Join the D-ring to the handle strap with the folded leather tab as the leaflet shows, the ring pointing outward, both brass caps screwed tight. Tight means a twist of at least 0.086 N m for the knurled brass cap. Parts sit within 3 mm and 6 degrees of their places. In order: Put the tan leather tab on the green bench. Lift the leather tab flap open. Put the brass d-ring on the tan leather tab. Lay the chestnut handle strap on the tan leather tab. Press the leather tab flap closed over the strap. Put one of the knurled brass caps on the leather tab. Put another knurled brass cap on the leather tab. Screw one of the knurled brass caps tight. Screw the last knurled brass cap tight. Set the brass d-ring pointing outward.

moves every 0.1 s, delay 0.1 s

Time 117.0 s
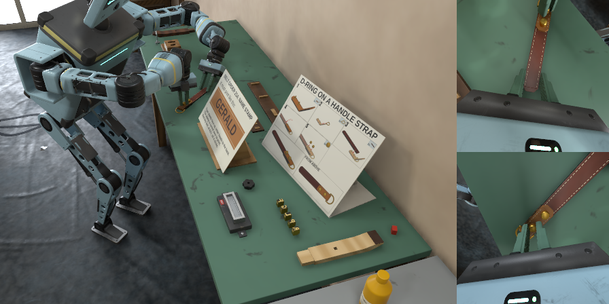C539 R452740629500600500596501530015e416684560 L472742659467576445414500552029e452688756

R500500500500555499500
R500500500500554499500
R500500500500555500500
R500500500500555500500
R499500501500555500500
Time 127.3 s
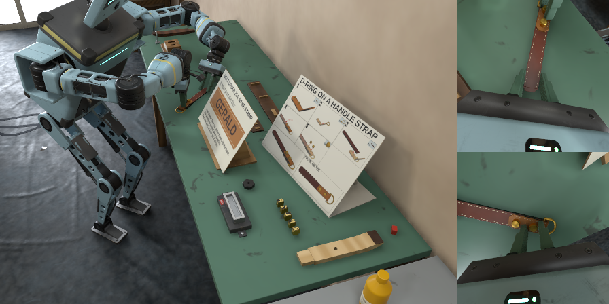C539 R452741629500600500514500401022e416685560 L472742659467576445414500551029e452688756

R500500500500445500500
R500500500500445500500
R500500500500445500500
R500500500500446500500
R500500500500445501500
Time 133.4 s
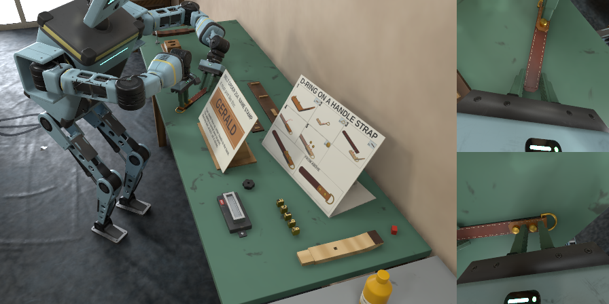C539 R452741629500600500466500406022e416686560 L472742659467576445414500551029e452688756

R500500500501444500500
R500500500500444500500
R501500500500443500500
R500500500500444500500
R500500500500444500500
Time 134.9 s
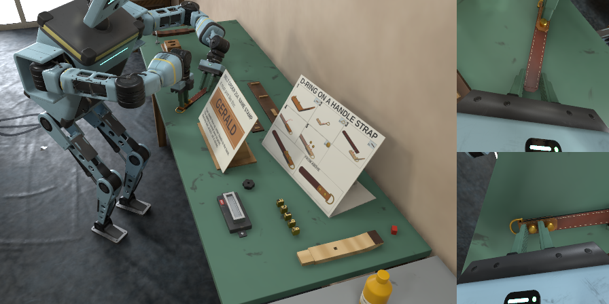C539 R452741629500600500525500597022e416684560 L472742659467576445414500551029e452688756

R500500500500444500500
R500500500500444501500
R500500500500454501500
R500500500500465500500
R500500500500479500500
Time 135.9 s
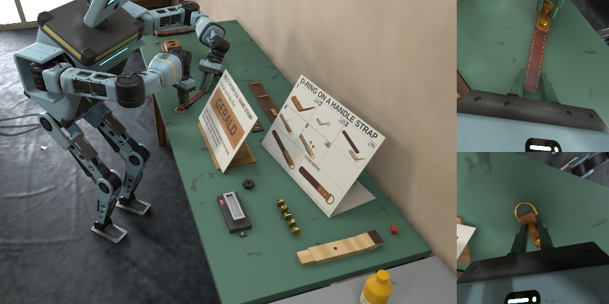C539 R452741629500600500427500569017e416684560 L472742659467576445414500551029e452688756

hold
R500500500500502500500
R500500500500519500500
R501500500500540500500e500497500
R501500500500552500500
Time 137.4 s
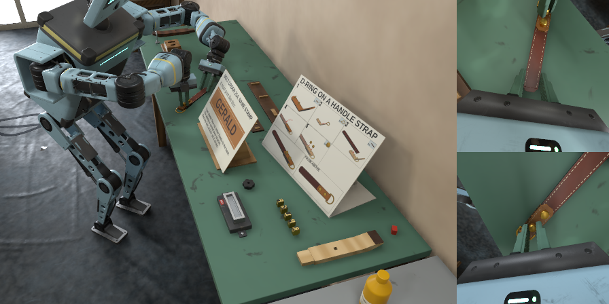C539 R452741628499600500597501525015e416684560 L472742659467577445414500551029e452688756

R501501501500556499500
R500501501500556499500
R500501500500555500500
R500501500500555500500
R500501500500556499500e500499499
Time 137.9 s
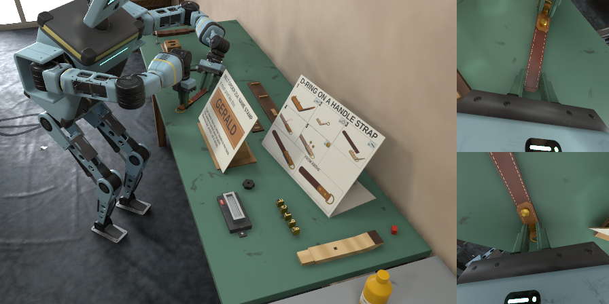C539 R452741628499600500571500429015e416685560 L472742659467577445414500551029e452688756

R500501500500556499500
R501501500500557500500
R501501500500556500500
R500501500500556500500
R500501500500556499500
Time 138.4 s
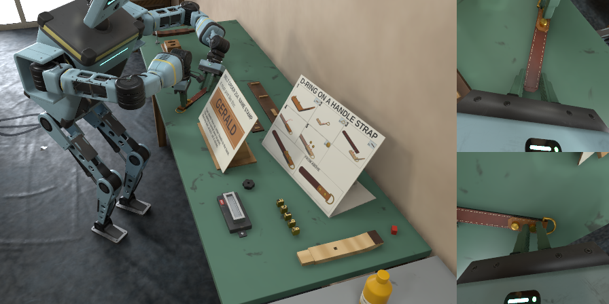C539 R452741628499600500476500403015e416685560 L472742659467577445414500551029e452688756

R500501500500556500500
R500501500500548500500
R500501501500536500500
R500501501500520500500
R500501501500508500500
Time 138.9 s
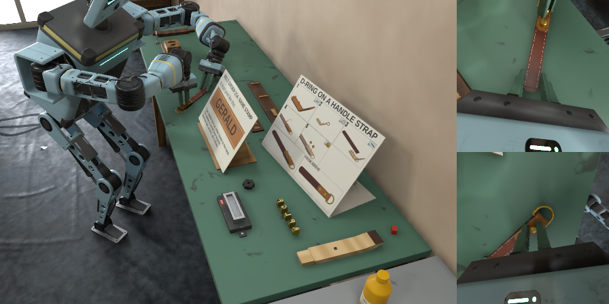C539 R452741628500600500410500457015e416687560 L472742659467577445414500552029e452688756

hold
hold
R500500500
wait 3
R500500500500500500510
R500500500500500500509
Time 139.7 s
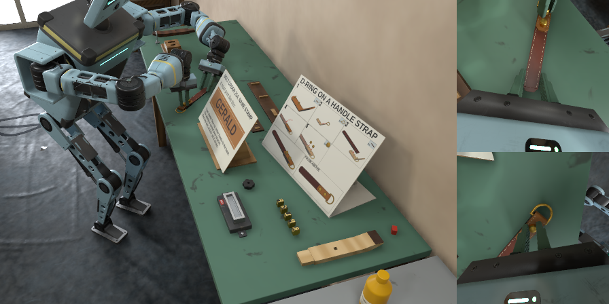C539 R452741628500600500407500464015e416687560 L472742659467576445414500551029e452688756

hold
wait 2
R500497500
R500493501
R500491501
R500493500500495500532
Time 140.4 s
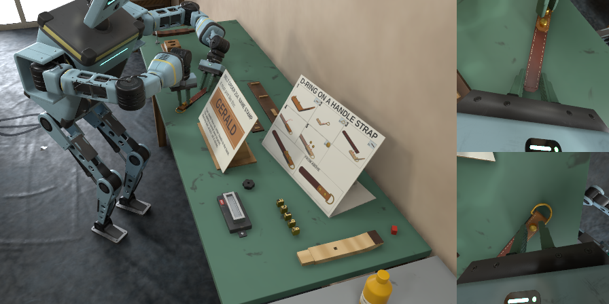C539 R452739629500600500407500464024e416685560 L472742659467576445414500551029e452688756

R500496499501477500500
R500499499501458500500
R499500499500450500500
R499500499500448500500
R499500498500448500500
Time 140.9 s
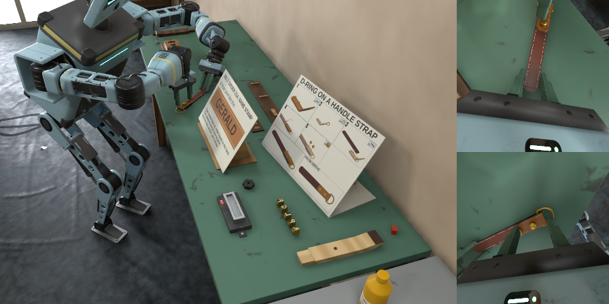C539 R452738628500600500437500423056e416685560 L472742659467576445414500551029e452688756

R499500498500448500500
R499500499500448500500
R499500499500451500500
R499500499500459500500
R499500498500470500500
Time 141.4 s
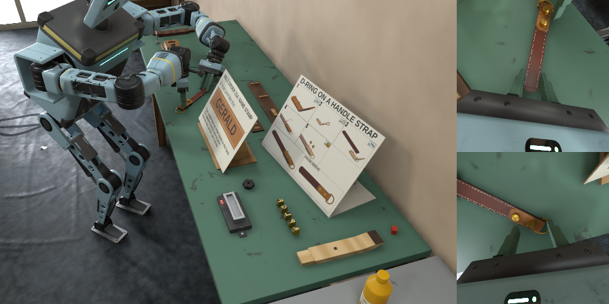C539 R452737627500600500533500406056e416684559 L472742659467576445414500551029e452688756

R499500498502482497500
R500500498505490494500
R500500498508491492500
R499500498510490491500
R499501498510489490500
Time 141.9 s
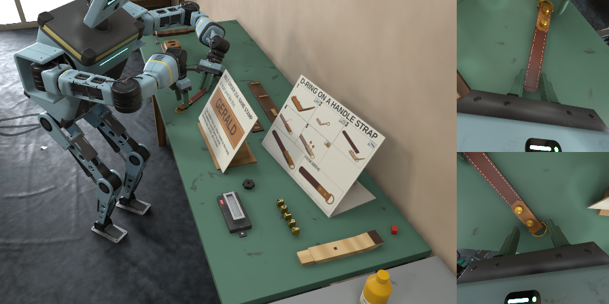C539 R451737626507600507558502418056e413685553 L472742659467576445414500551029e452688756

R499500498510489489500
R499500499510489489500
R499500498510489490500
R499500498510489490500
R499499498510489490500
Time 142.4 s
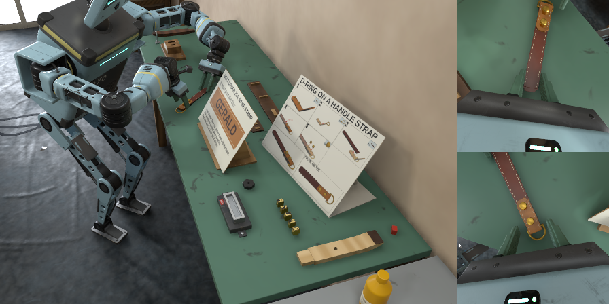C539 R451737625523592531575504434056e404693537 L472742659467576445414500551029e452688756

R498499499509490491500
R498500499508491491500
R499500499506493493500
R499500499504496496500
R500499500502498498500
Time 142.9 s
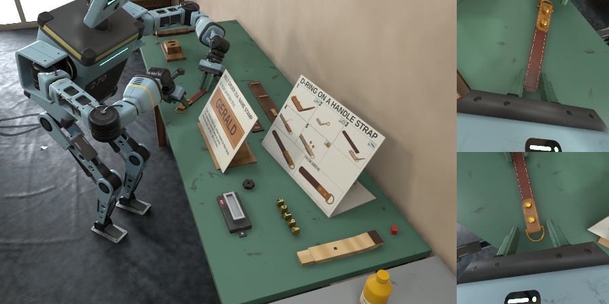C539 R450737625529583548585500448056e397699530 L472742659467576445414500551029e452688756

R500500500
hold
hold
R499509499500500501500
R499516499e498505499
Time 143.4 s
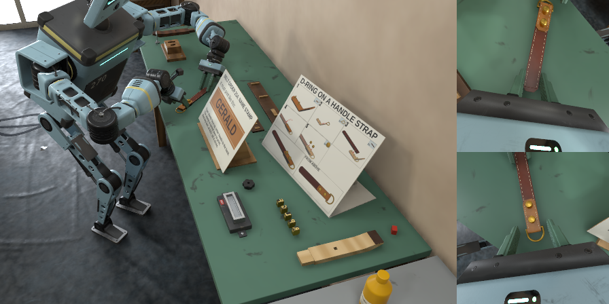C539 R450737625530582549586500449056e397699530 L472742659467576445414500551029e452688756

R499515499
R500508499
R500503500
hold
R500500500500500500481
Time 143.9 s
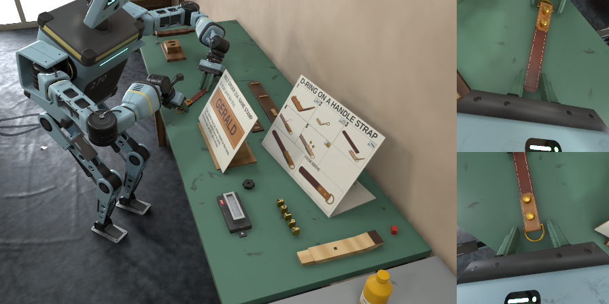C539 R450742624529582549586500449056e396702530 L472742659467576445414500551029e452688756

hold
hold
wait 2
R499500498
R498500497
R498500497
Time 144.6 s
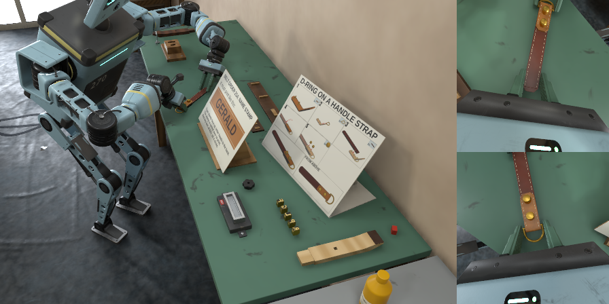C539 R449742624529582549586500449042e396702529 L472742659467576445414500551029e452688756

R498500498
hold
R499500499
hold
hold
R500500500500500500500
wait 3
R500500500
hold
hold
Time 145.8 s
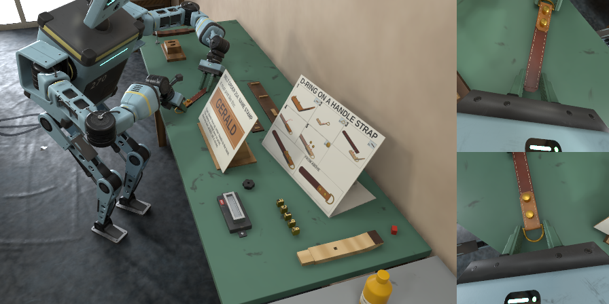C539 R449742623530582550586500448042e395702529 L472742659467576445414500551029e452688756

hold
R500500500500500500514 L501500501500500500519
hold
L500500500
hold
R499499499 L500498500
R498494496 L501493503
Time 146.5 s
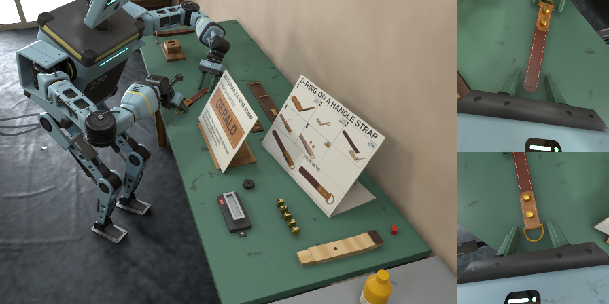C539 R449742623530582550586500448056e395702529 L472742659467576444414500551048e452688756

R496489493 L503486505
R495484491 L504480507
R494480490 L505476509
R493477489500499501500 L507473511
R492473488 L508470512
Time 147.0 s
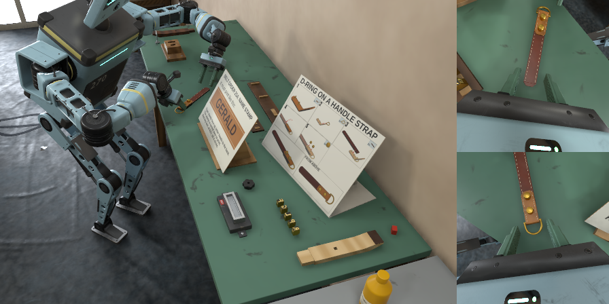C539 R447736620530582550586500448056e393698525 L474734662467576444414500551048e450686757

R492469486 L509466515
R491466485 L511463517
R491467486 L511463518
R492469487e490480490 L510466517
R494476490 L509473514
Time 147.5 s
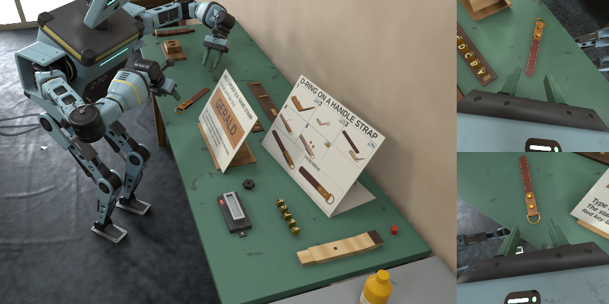C539 R442718611529582550586501449056e387687518 L479713672467576445414500551048e447682760

R496485494 L506482509
R498494497 L503492504
hold
R500500500
hold
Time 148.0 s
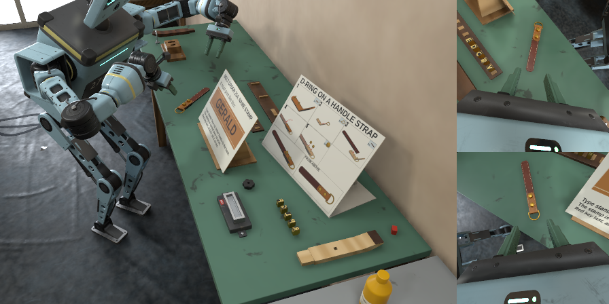C539 R441712609529582550586501449056e386685517 L481707675467576445414500551048e447681760

hold
hold
hold
hold
hold
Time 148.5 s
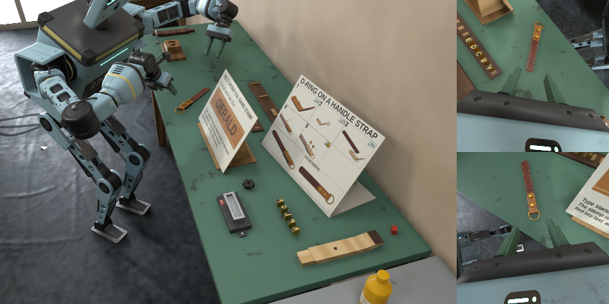C539 R441712609529582550586501449056e386685517 L481707675467576445414500551048e447681760

hold
hold
hold
hold
hold
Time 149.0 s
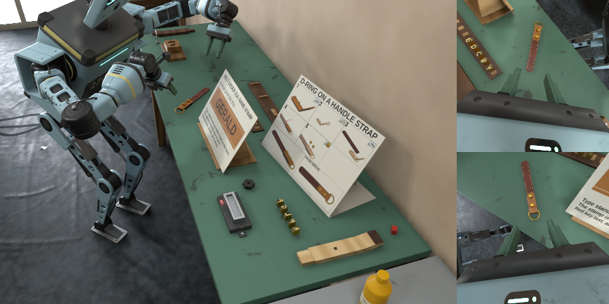C539 R441712609529582550586501449056e386685517 L481707675467576445414500551048e447681760

done
